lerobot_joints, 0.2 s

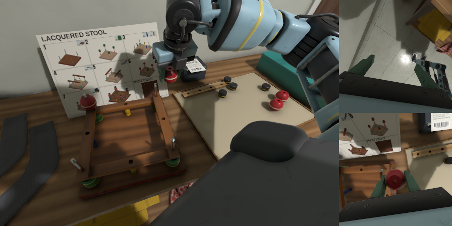R joints 125 61 -81 113 -99 94 65, 527 -322 181, 30 -8 -95, -25 -97 0, 47. L joints -16 72 69 118 89 -115 12, 303 548 156, 0 0 -100, 0 -100 0, 110. Torso joints 364. Base. Head -39 47. Camera 192 -50 465, 53 -43 -73, -63 -78 0
{"right_j1.pos": 125.1, "right_j2.pos": 60.7, "right_j3.pos": -81.2, "right_j4.pos": 112.8, "right_j5.pos": -99.3, "right_j6.pos": 93.9, "right_j7.pos": 65.5, "right_grip.pos": 43, "left_j1.pos": -15.9, "left_j2.pos": 72.1, "left_j3.pos": 69.4, "left_j4.pos": 118.1, "left_j5.pos": 88.8, "left_j6.pos": -115.0, "left_j7.pos": 12.3, "left_grip.pos": 100, "t1.pos": 364.1, "forward.pos": 0.0, "left.pos": 0.0, "turn_left.pos": 0.0, "pan.pos": -38.9, "tilt.pos": 46.9}

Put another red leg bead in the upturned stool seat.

{"right_j1.pos": 125.1, "right_j2.pos": 58.0, "right_j3.pos": -81.1, "right_j4.pos": 112.3, "right_j5.pos": -99.3, "right_j6.pos": 94.5, "right_j7.pos": 67.6, "right_grip.pos": 34, "left_j1.pos": -16.1, "left_j2.pos": 71.9, "left_j3.pos": 69.0, "left_j4.pos": 118.1, "left_j5.pos": 88.6, "left_j6.pos": -114.6, "left_j7.pos": 12.3, "left_grip.pos": 100, "t1.pos": 366.8, "forward.pos": -0.1, "left.pos": -0.1, "turn_left.pos": 0.0, "pan.pos": -38.9, "tilt.pos": 46.9}
